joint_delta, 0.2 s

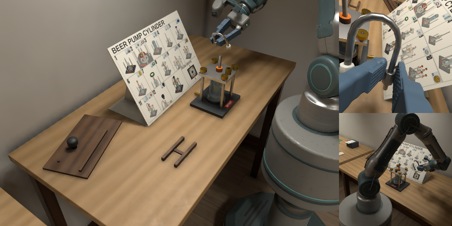R joints 30 25 115 57 73 29, 503 -40 185, 22 80 -56, 97 -15 18, 16. Torso joints 125. Base. Camera -100 908 695, 52 -58 -62, -75 -66 0

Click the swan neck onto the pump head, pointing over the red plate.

R509478567542579478492 B500500500
